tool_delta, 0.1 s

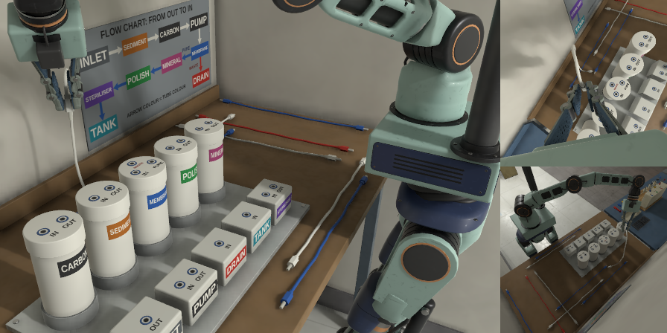R -305 300 789, -14 85 51, 96 -1 27, 14. Base. Camera 626, 0 48 88, 100 -1 0

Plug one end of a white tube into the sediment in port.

R435505502500511500494 B500500500
